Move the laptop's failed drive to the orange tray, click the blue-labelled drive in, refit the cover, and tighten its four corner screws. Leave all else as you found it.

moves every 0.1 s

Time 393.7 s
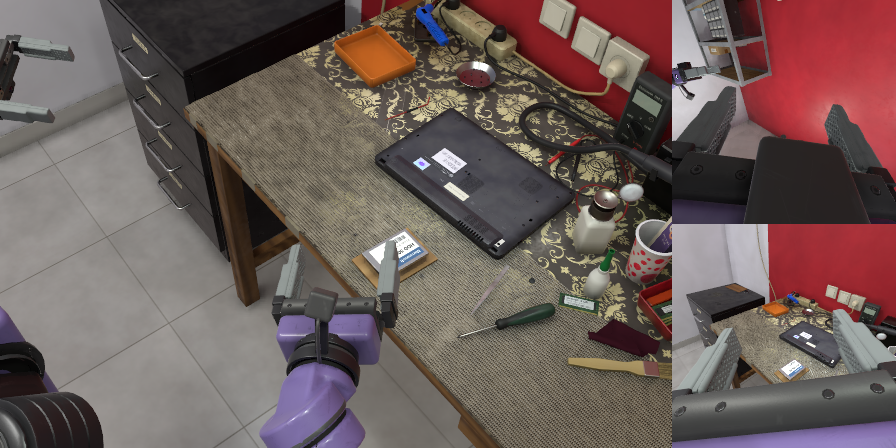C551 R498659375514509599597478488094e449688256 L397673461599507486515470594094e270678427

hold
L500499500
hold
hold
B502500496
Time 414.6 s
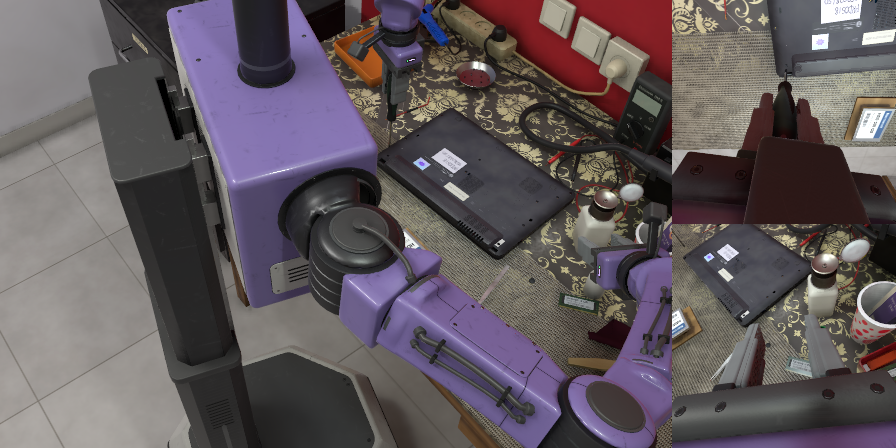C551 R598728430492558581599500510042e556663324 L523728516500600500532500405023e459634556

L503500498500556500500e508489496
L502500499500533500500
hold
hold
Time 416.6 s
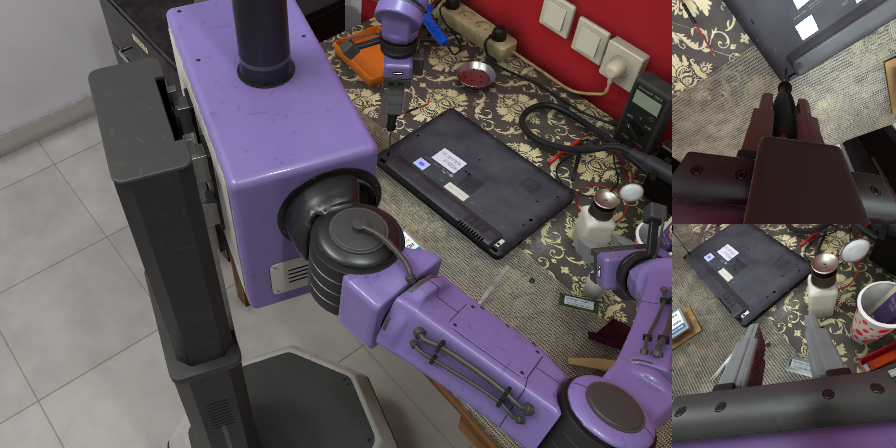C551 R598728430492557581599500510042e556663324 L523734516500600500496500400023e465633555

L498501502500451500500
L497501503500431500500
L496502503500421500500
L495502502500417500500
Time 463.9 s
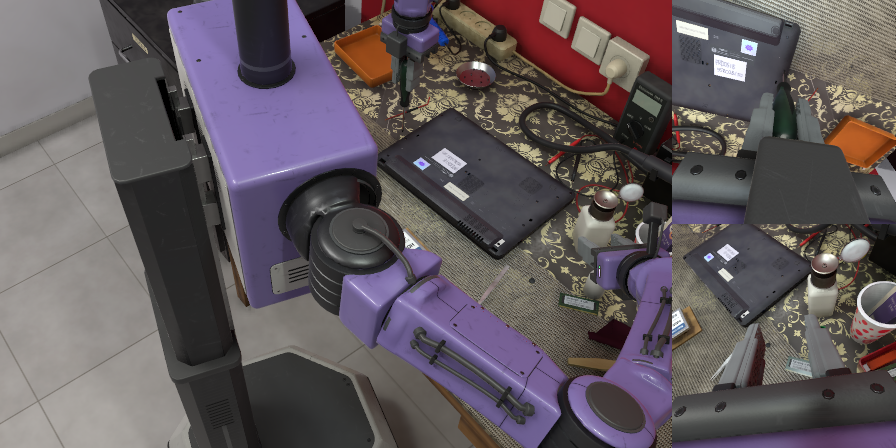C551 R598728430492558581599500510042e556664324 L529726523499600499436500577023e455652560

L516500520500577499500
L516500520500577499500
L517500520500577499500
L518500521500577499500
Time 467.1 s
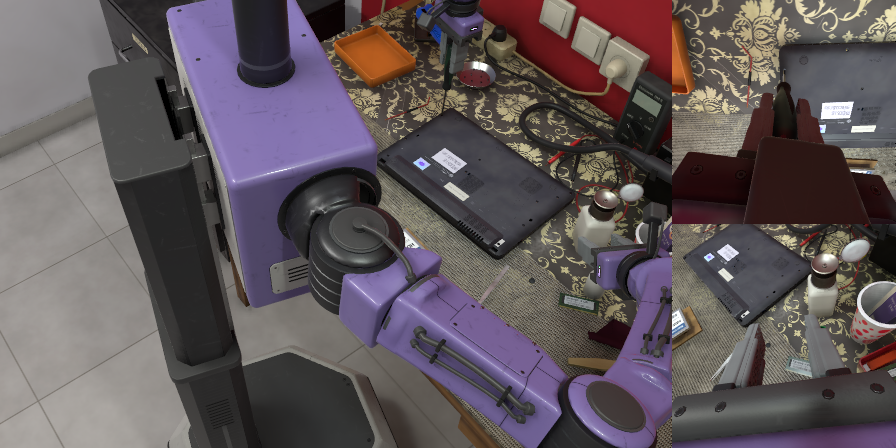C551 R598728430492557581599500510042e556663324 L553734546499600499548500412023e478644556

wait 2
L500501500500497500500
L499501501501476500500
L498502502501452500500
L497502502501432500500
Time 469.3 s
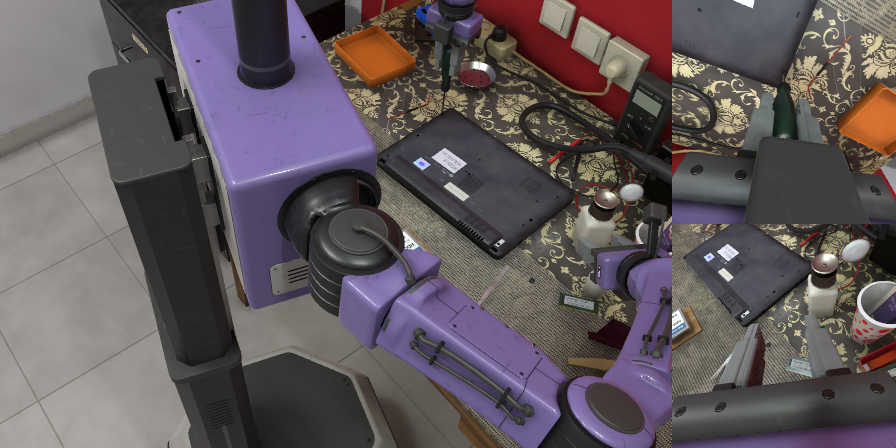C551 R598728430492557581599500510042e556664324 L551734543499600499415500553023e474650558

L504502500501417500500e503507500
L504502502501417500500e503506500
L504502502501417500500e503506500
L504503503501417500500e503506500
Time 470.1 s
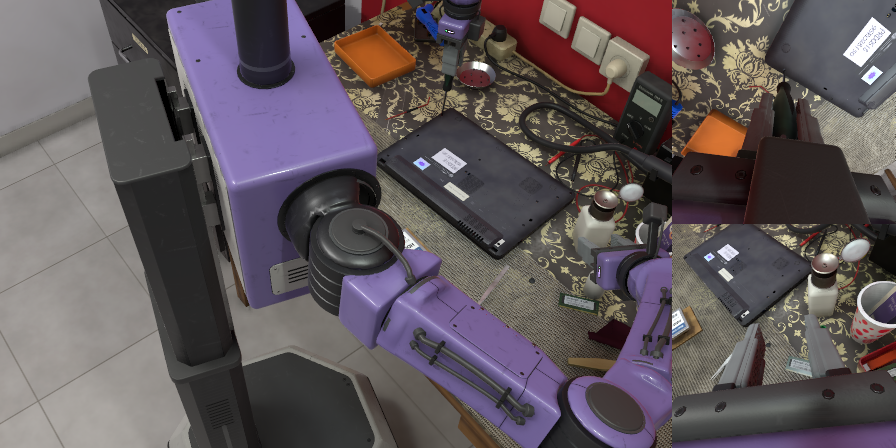C551 R598728430492557581599500510042e556663324 L553734544500600500463500407023e475654558

L500502503500465500500
hold
hold
hold
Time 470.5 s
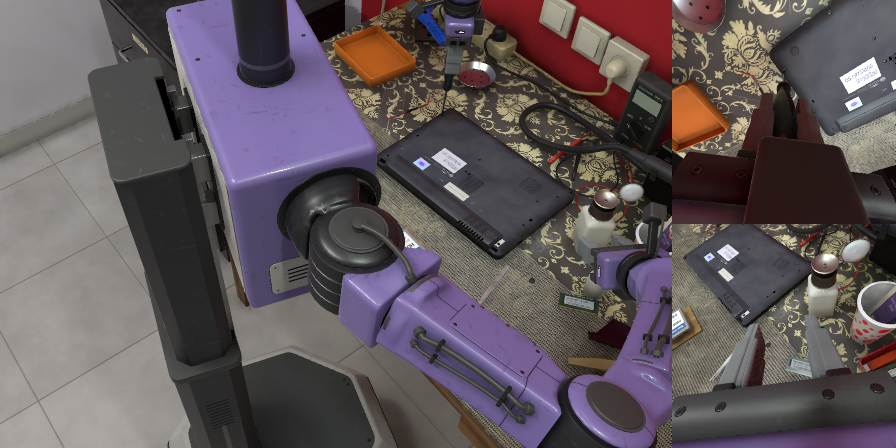C551 R598728430492557581599500510042e556663324 L553734545500600499492499400023e474655558

hold
L500500501
L500498501500504500500
L499497500500524500500
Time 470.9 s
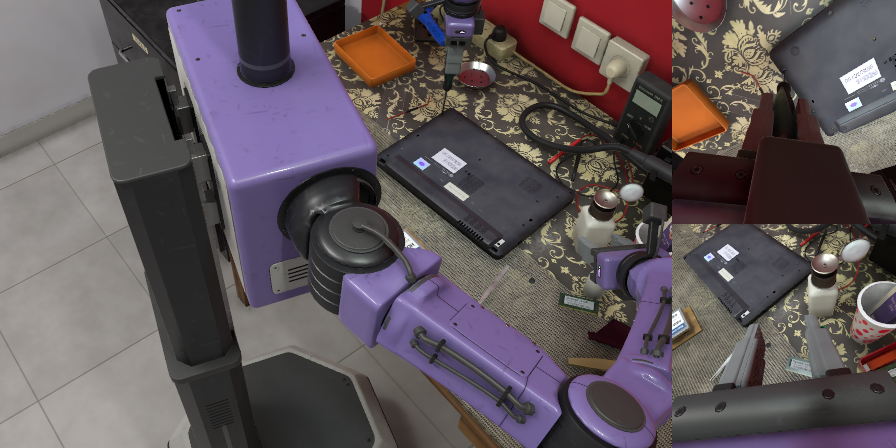C551 R598728430492557581599500510042e556663324 L553734545500600499492499400023e474655558

L499497498500549500500
L498498496500569500500
L498499495500579500500
L497499496500582500500
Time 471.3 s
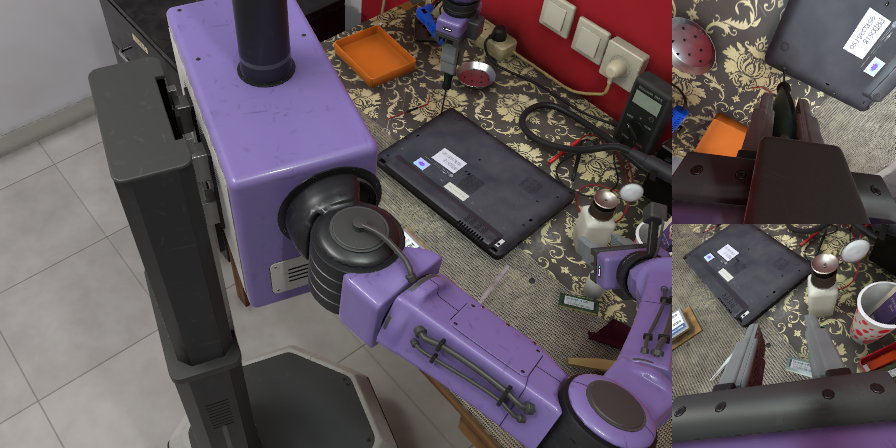C551 R598728430492558581599500510042e556663324 L553734544499600499446499416023e474653558

L497499497500583500500
L496500499500583500500
L495500499499584500500
L495500500499584500500
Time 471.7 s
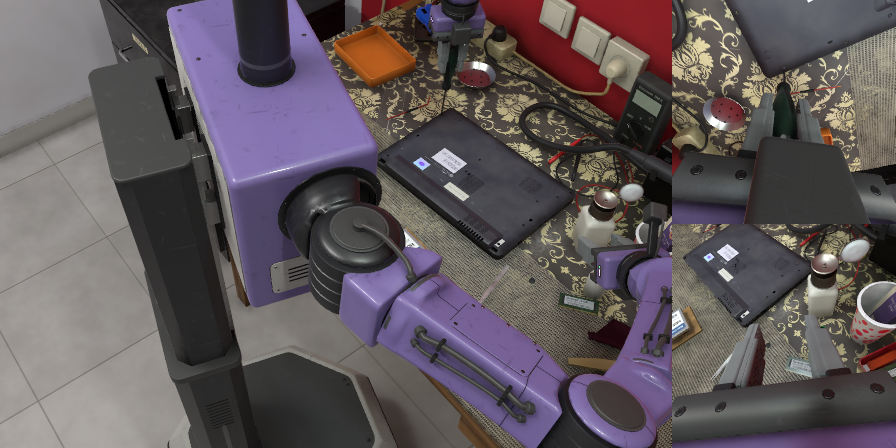C551 R598728430492558581599500510042e556663324 L552734543499600500400499499023e474651558

L496499501499584500500
L496500502499584500500
L497499503500584499500
L497500504500584500500
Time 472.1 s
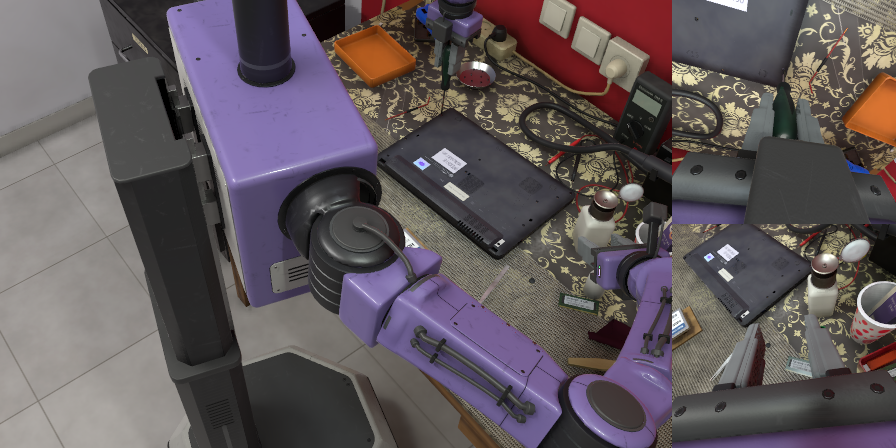C551 R598728430492558581599500510042e556663324 L551734544499600500436500577023e474649558

L498499504499584499500e498498500
L499500504499584500500e498498500
L500500504499584500500
L501500505500584500500
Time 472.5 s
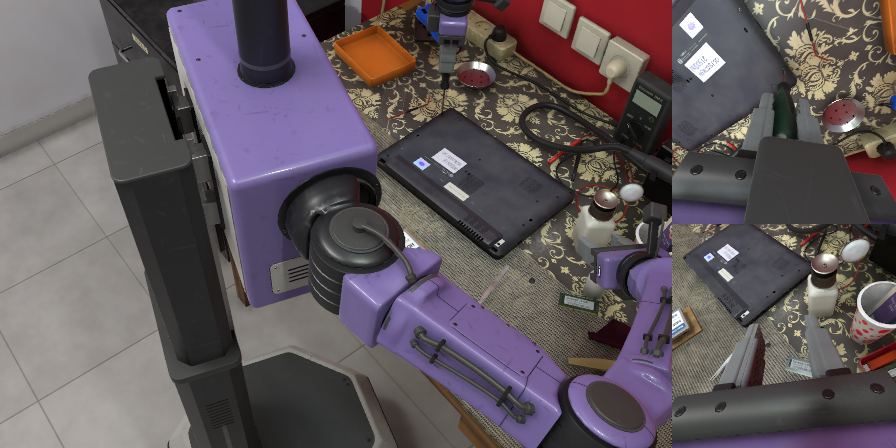C551 R598728430492558581599500510042e556663324 L550733545499600500520501598023e473648558

L502500504500584500500
L503499503499584500500
L503499502499584500500
L504500502499585500500
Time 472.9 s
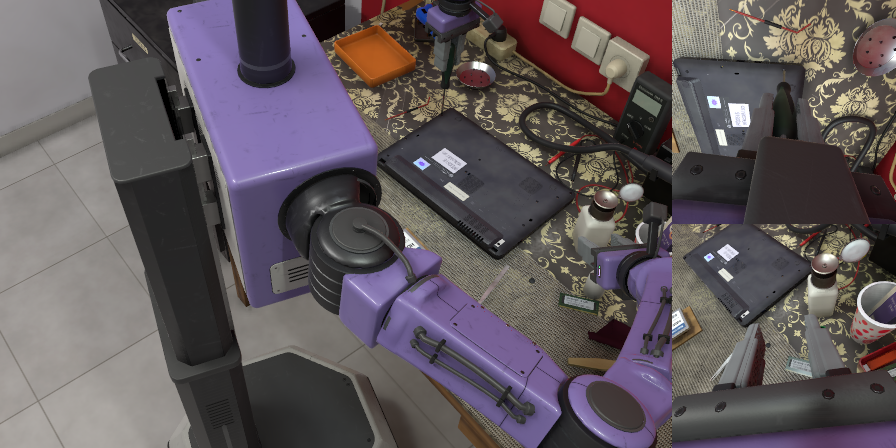C551 R598728430492558581599500510042e556663324 L551734546499600500583501555023e474647557

L504500501499585500500
L505500500499584500500
L504499499499584500500
L504500498499584500500
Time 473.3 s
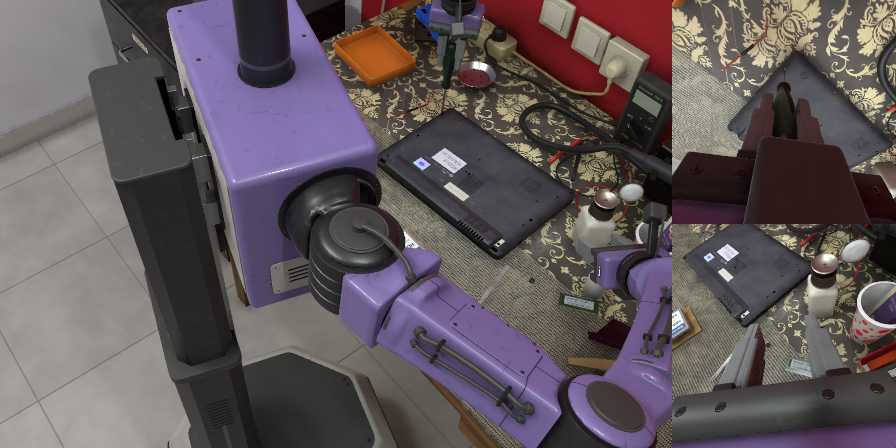C551 R598728430492558581599500510042e556663324 L552734546499600499591501459023e476645557

L503499497500580499500
L502500498500559499500
L501500498500535500500
hold
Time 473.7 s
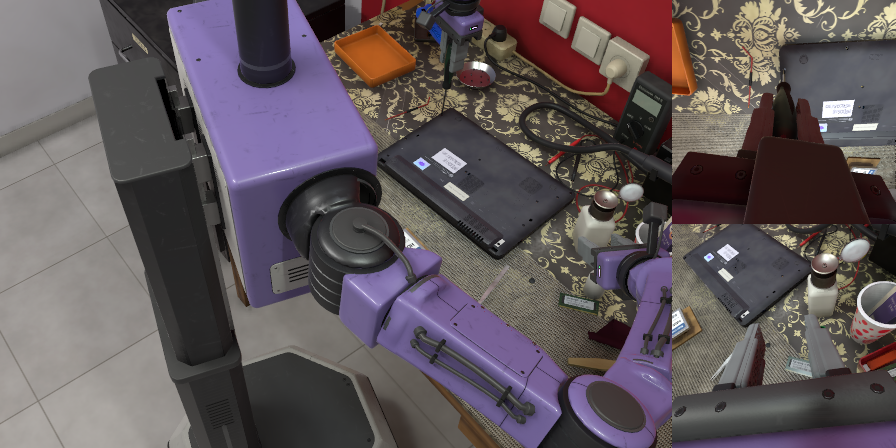C551 R598728430492558581599500510042e556663324 L553734546499600500543500410023e478644556

hold
L500499500500502500500
hold
hold
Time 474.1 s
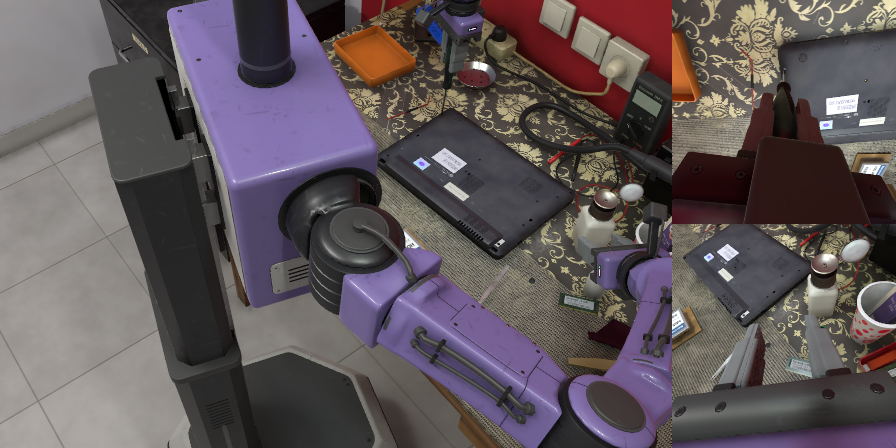C551 R598728430492558581599500510042e556663324 L553734546499600500538500408023e478643556

hold
L500501500
hold
L500503499
L500503499500496500500
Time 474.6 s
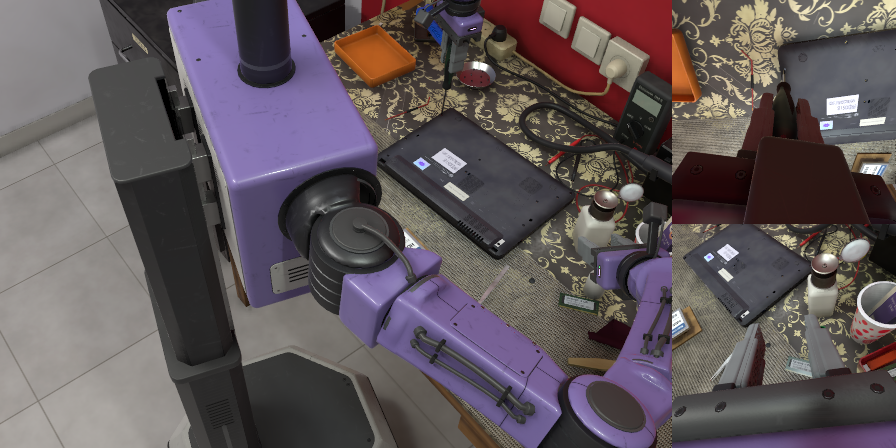C551 R598728430492558581599500510042e556663324 L553734546499600500538500408023e478644556

L500503501500476500500
L499502502500451500500e497506502
L497502503500431500500
L496502503500421500500
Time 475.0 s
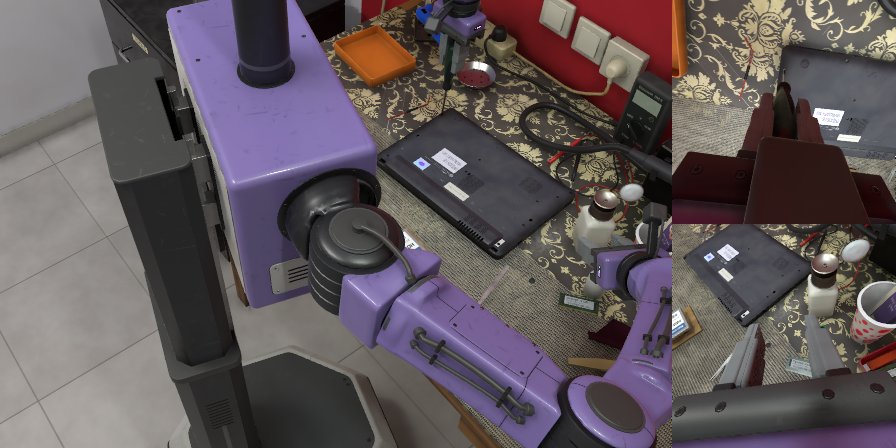C551 R598728430492557581599500510042e556663324 L553734546499600500562501422023e478645556

L495502503500417500500
L495503502500416500500
L495503501500415500500
L495503499500415500500
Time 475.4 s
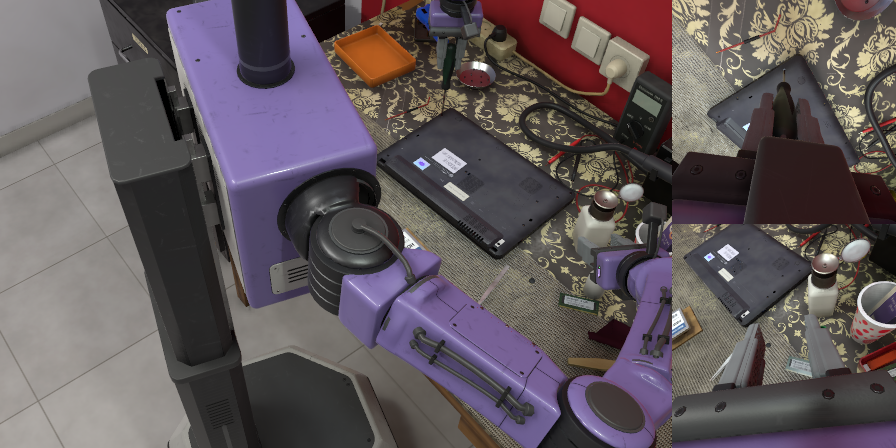C551 R598728430492557581599500510042e556663324 L552734546499600499600501508023e475646557

L496502498500415500500
L496502498500415500500
L497503497500415500500
L498503496500415500500e496508502
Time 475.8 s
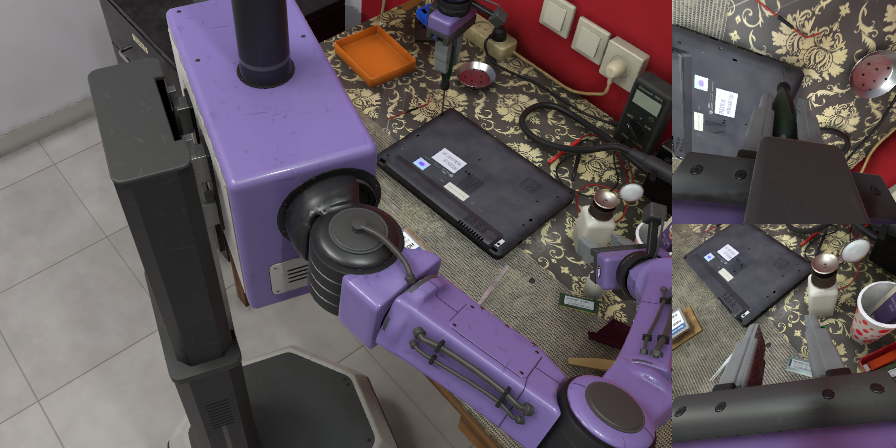C551 R598728430492557581599500510042e556663324 L550734546500600499565501576023e474647558

L499502496500415500500e497510502
L500503496500415500500
L501503497500416500500
L502503497500416500500
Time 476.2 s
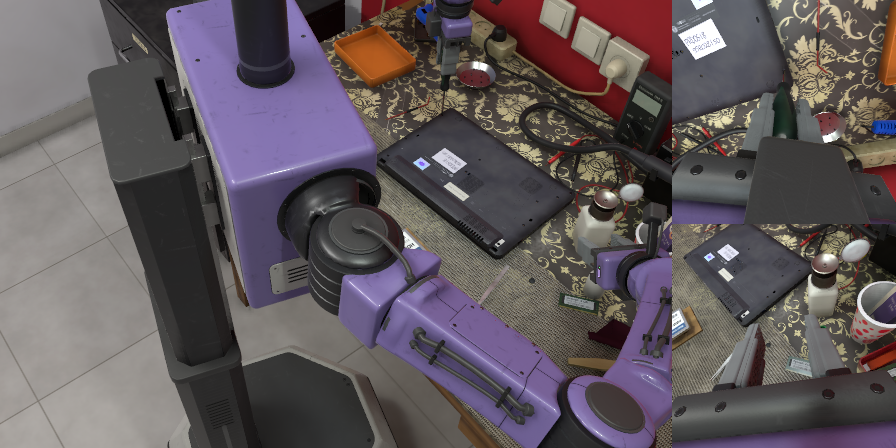C551 R598728430492557581599500510042e556663324 L550734544500600499470501596023e473650558

L503503497500415500500
L503503498500415500500
L504503499500415500500
L504503500500415500500
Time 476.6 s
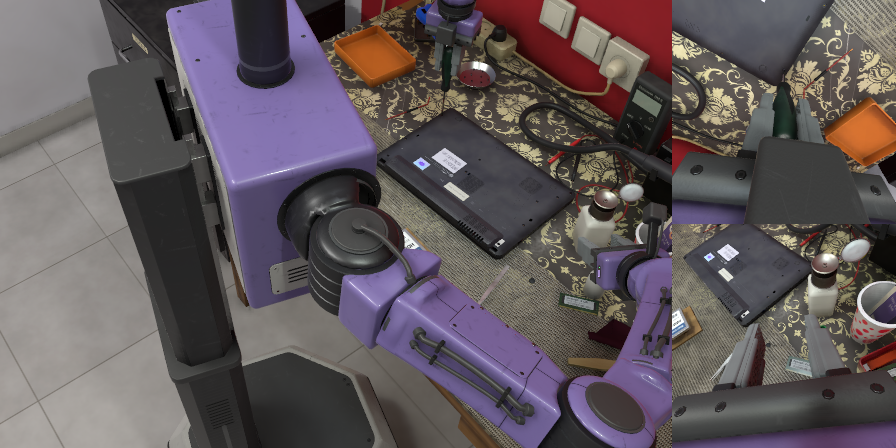C551 R598728430492557581599500510042e556663324 L551734543500600500407500537023e473651558

L505503501500415501500
L505503501500415501500
L504503502500415501500
L503503503501415501500
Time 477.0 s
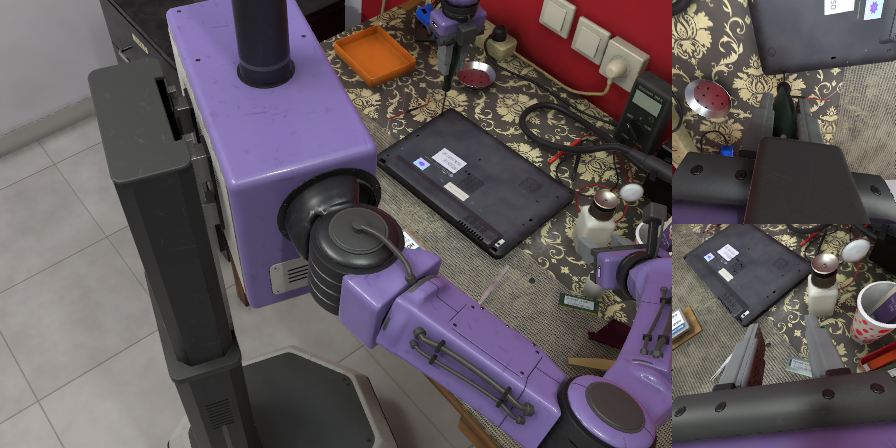C551 R598728430492557581599500510042e556663324 L553734543500600500413500451023e475652558

L503503504500415500500
L502503505500419500500
L501503504500440500500
L500503503500464500500
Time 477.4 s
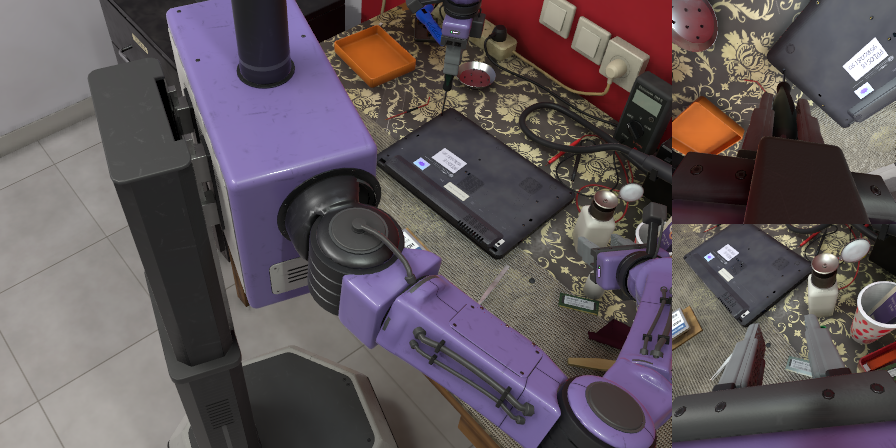C551 R598728430492557581599500510042e556663324 L553734544499600500479500402023e475653558

hold
hold
hold
hold
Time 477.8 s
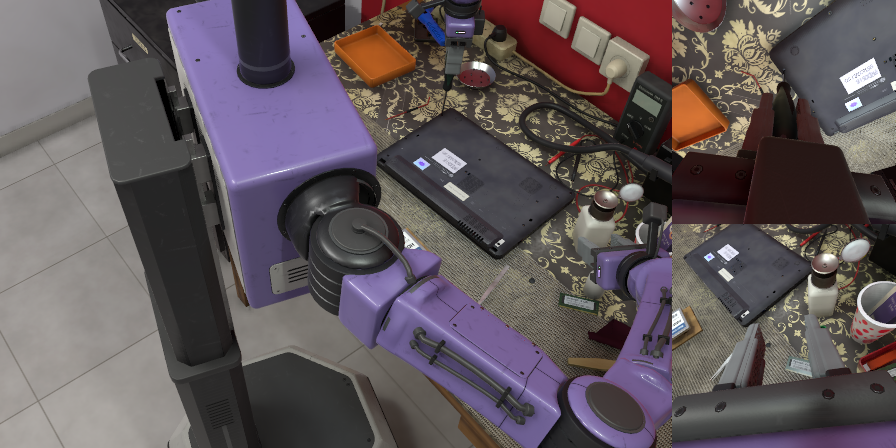C551 R598728430492557581599500510042e556663324 L553734545499600500492500400023e475654558

hold
L500500500
L500498500500504500500
L499497499500525500500
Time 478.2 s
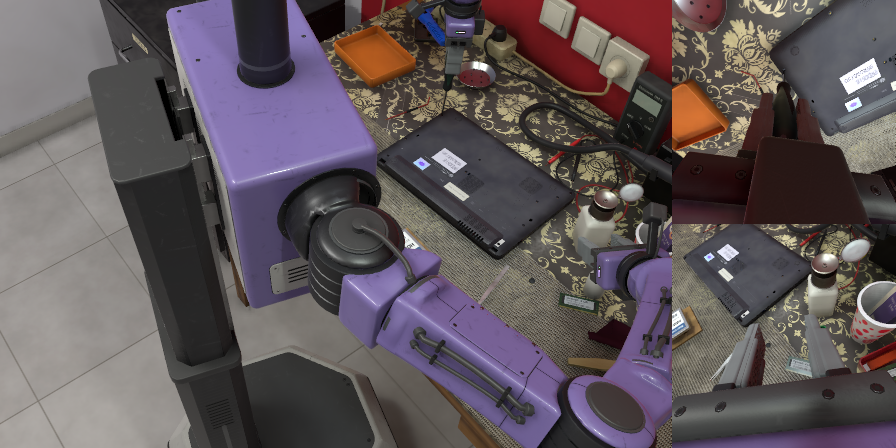C551 R598728430492557581599500510042e556663324 L553734545499600500493500400023e475654558

L499497498500549500500
L498498496500569500500e499498500
L497499496500578500500
L497499496500582500500
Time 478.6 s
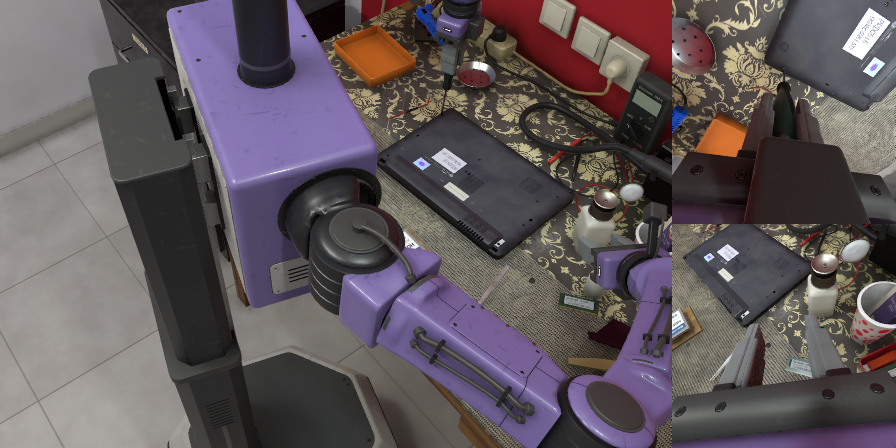C551 R598728430492557581599500510042e556664324 L553734544499600500438500422023e475653558

L496499498500583500500
L495500499500584500500
L495500499500584500500
L495500501500584500500
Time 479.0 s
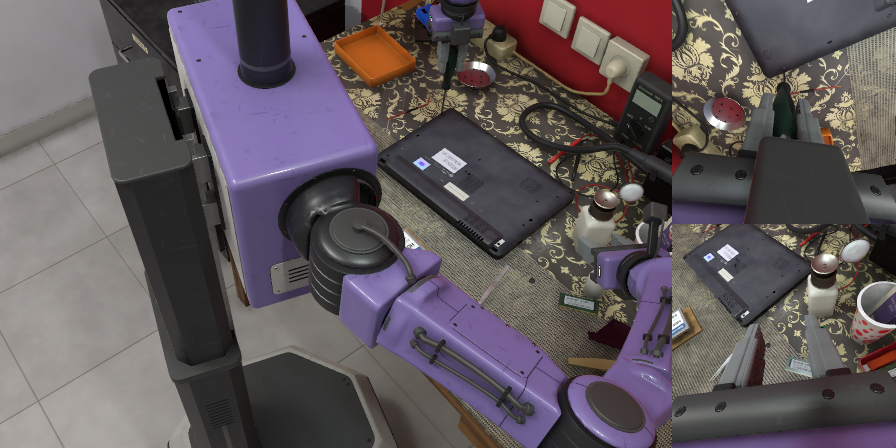C551 R598728430492558581599500510042e556664324 L552733543500600500400500499023e474651558

L496500502500584499500
L496500503499584500500
L496500503499584500500
L497499504500584500500
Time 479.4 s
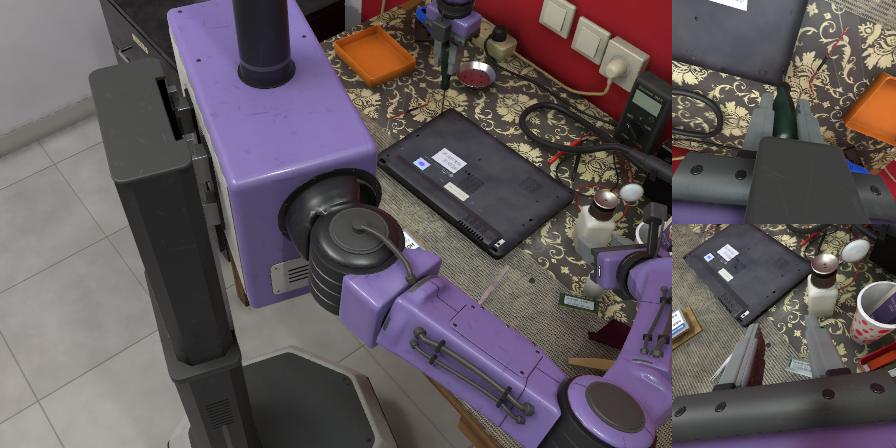C551 R598728430492558581599500510042e556664324 L550733544500600500436500577023e473649558

L498500504500584499500
L500499504500584499500
L500500504500584500500
L502499505500584500500e504498499
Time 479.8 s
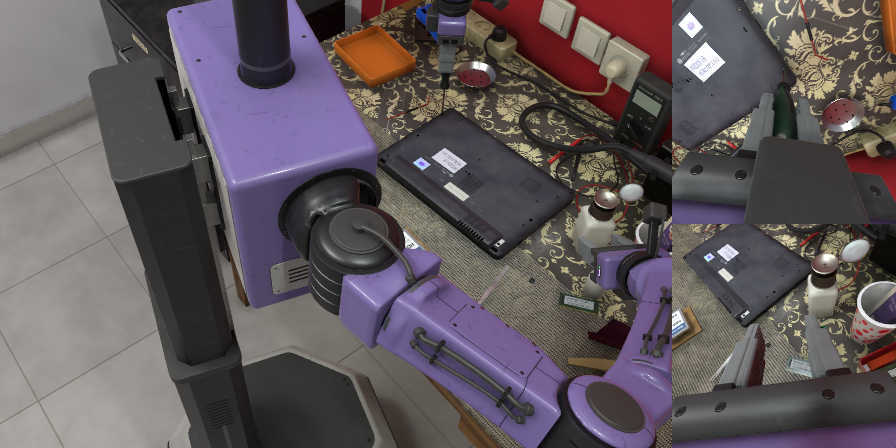C551 R598728430492558581599500510042e556664324 L550733545500600500520500598023e473648558

L503500504500584500500
L504500503499584500500
L504500502499584500500
L504500502500585500500
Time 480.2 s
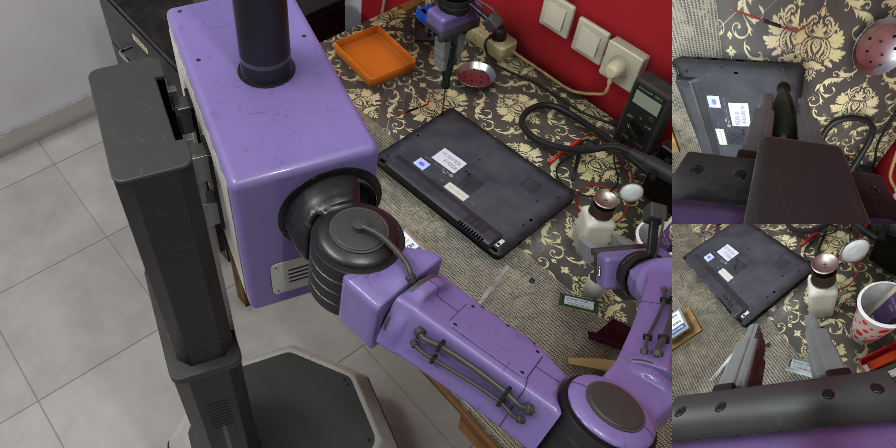C551 R598728430492558581599500510042e556663324 L551734546500600499589501546023e474647558

L504500501500585500500
L505499500500584500500
L505499498500584500500
L504500497500584500500
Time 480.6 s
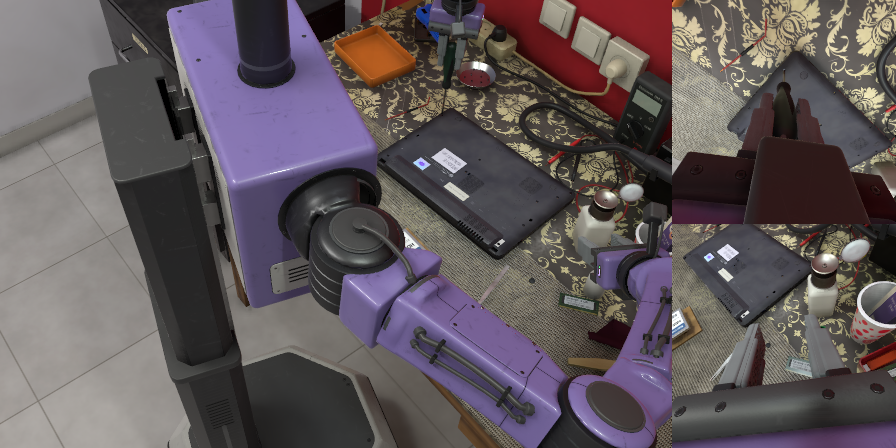C551 R598728430492558581599500510042e556663324 L552733546499600499591501459023e476645557

L503500496500580500500
L502500497499559500500
L501499498499535500500
hold
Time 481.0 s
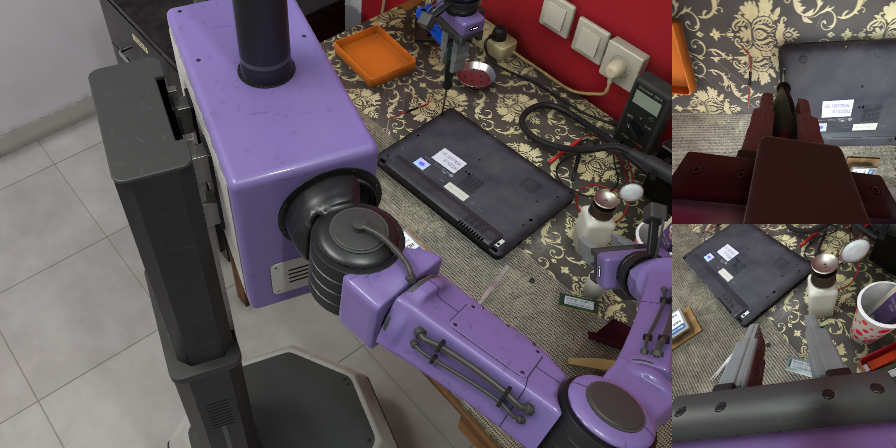C551 R598728430492558581599500510042e556663324 L553734545499600500543500410023e478644556

hold
L500500500500502500500
hold
hold
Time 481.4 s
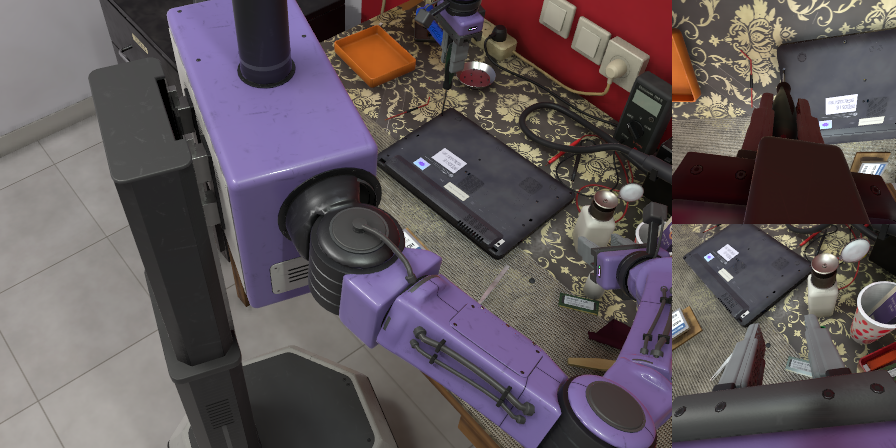C551 R598728430492558581599500510042e556663324 L553734545499600499538500408023e478644556

L500502500
L499503500500496500500
L499504502500475500500
L498502503501451500500
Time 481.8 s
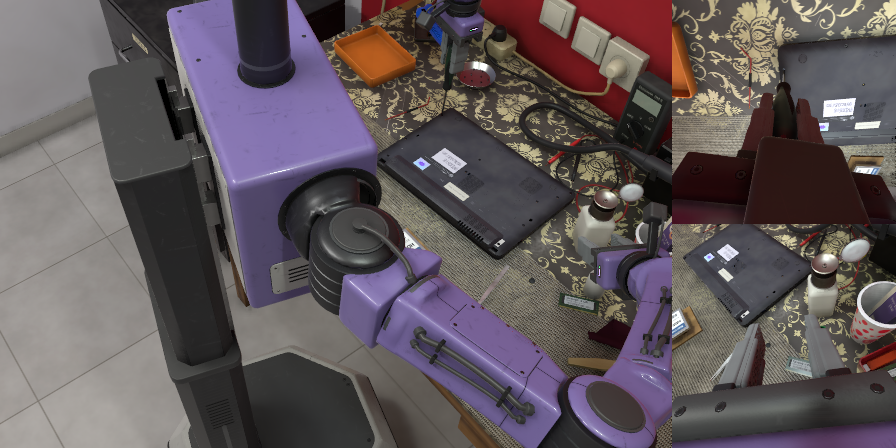C551 R598728430492557581599500510042e556663324 L553734546499600499549500413023e478644556

L497502503500431500500
L496502503500421500500e491509504
L495502503500417500500
L495503502500416500500
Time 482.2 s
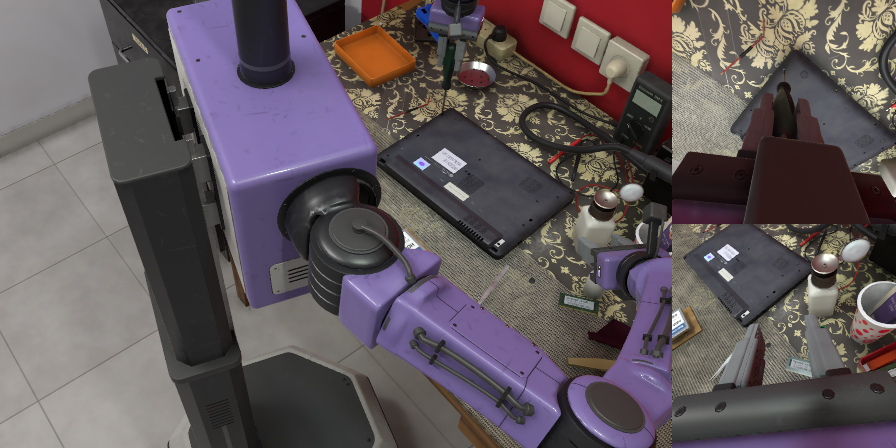C551 R598728430492557581599500510042e556663324 L552734546499600499597500475023e476646557

L495503501500416500500
L495502499500416500500
L495502498500415500500
L496503498500415500500
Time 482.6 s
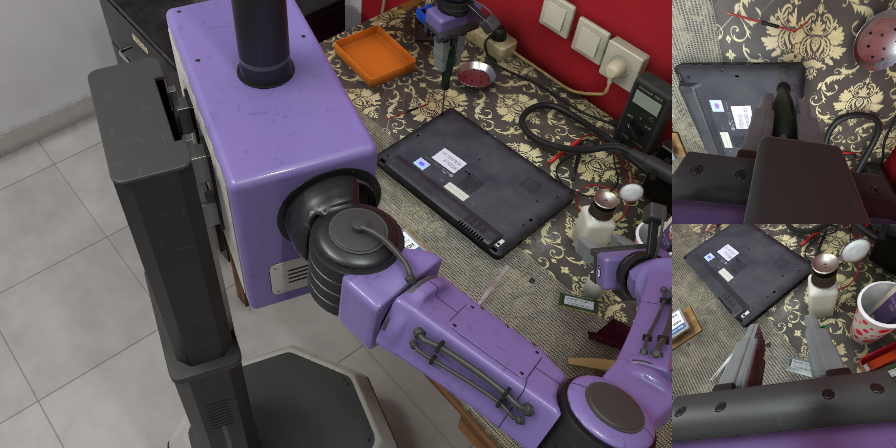C551 R598728430492557581599500510042e556663324 L551734546500600499587500550023e474647558

L497503497500415500500
L498503496500415500500
L499503496500415500500
L500503496500415500500
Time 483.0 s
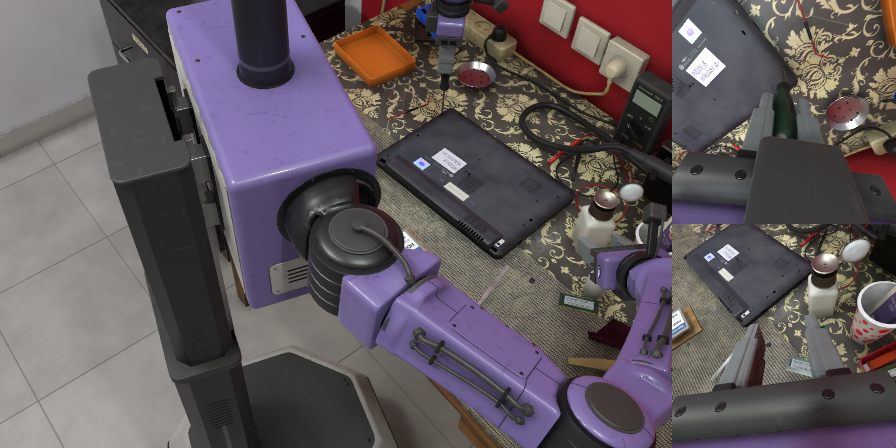C551 R598728430492557581599500510042e556663324 L550734545500600499504501600023e473649558

L501503496500415500500
L502503496500415500500
L503503497501415500500
L504503497500415500500e503507500
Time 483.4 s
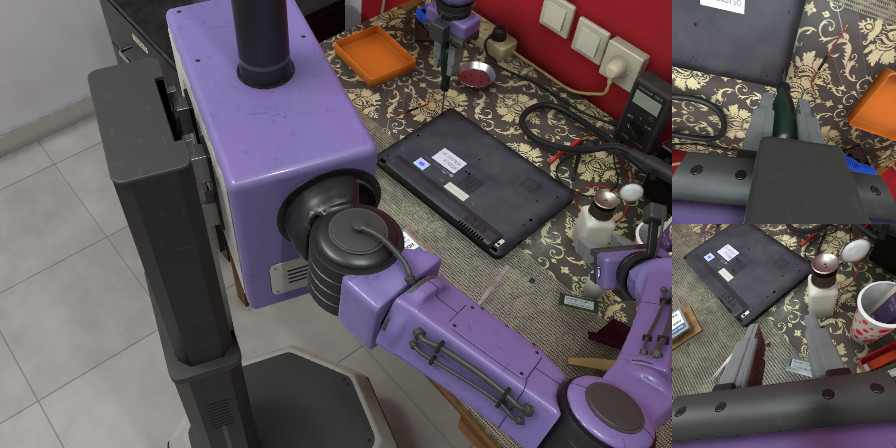C551 R598728430492557581599500510042e556663324 L550734544500600500432500573023e473650558

L504503498500415500500e504508500
L504503500500415500500e504508500
L505503501500415500500e504507500
L505503502500415500500e503506500
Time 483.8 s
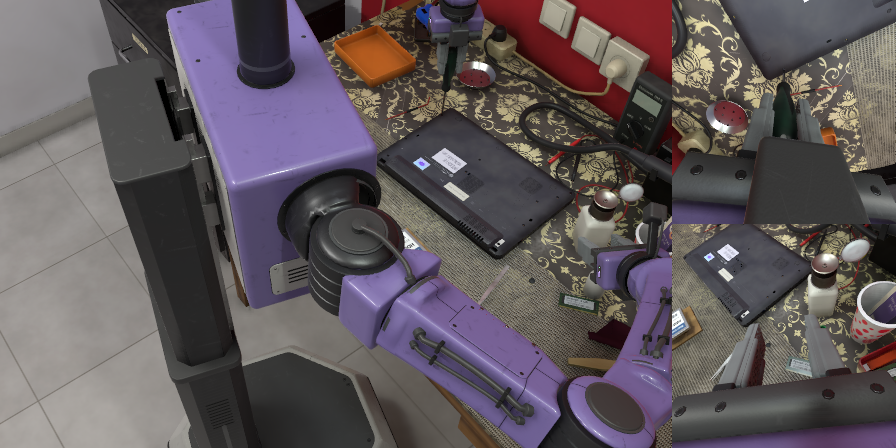C551 R598728430492557581599500510042e556663324 L552734543500600500402500481023e474652558

L504503503500416500500e503507500
L504503503501416500500e503508500
L503503504501415500500
L502503505500419500500
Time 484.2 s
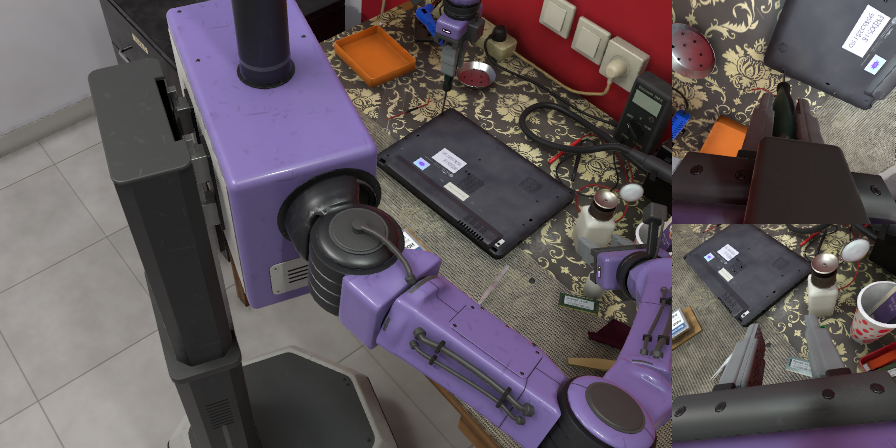C551 R598728430492557581599500510042e556663324 L553734544499600500453500412023e475653558

L501503505500440500500
L500503503500464500500
hold
L500503501
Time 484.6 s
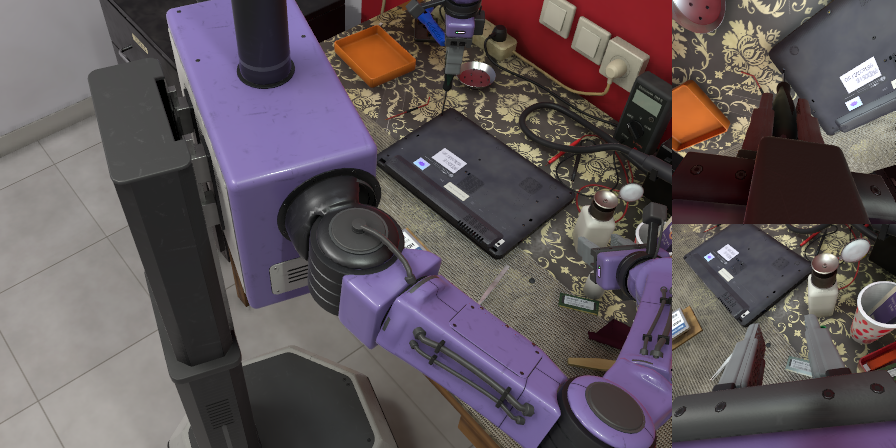C551 R598728430492557581599500510042e556663324 L553734545499600500492500400023e475655558

hold
hold
hold
L500500501
L500498500500504500500
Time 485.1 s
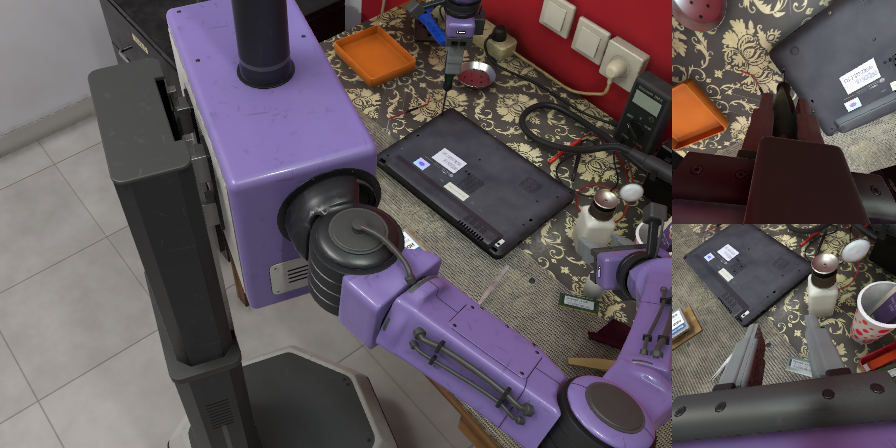C551 R598728430492557581599500510042e556663324 L553734545499600500493500400023e475655558

L499497499500525500500
L499497497500549500500
L498498496500569500500
L497499496500578500500
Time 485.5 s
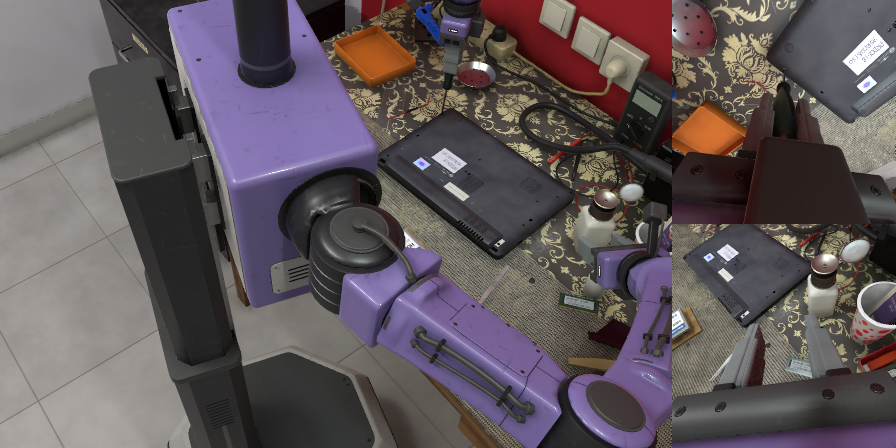C551 R598728430492558581599500510042e556663324 L553734544499600500465500406023e475653558

L496499497500582500500
L495500498500583500500
L495499499500584500500
L495500499500584500500
